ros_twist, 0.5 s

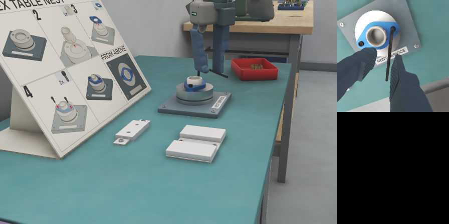R 523 150 93, 0 0 -100, -30 -95 0, 28. Camera 19 829 297, 65 -67 -35, -72 -69 -2

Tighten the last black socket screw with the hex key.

twist: {linear: {x: -0.031, y: 0.015, z: -0.027}, angular: {x: 0.00, y: 0.00, z: -0.15}}
gripper: {position: 0.028}
